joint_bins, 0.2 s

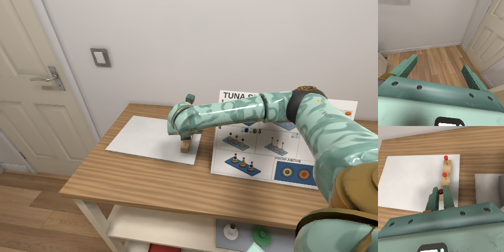R joints 80 59 -89 113 66 -102 -53, 535 -360 114, 55 -39 -74, -58 -82 1, 12. L joints 141 9 91 140 -25 -112 75, 281 573 324, 82 39 -43, 37 -92 -12, 110. Torso joints 365. Base. Head -38 38. Camera 124 -54 534, 62 -49 -61, -62 -78 0

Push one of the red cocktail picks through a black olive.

148 131 128 132 150 117 124 21 128 128 128 128 128 128 128 255 127 128 128 128 128 128
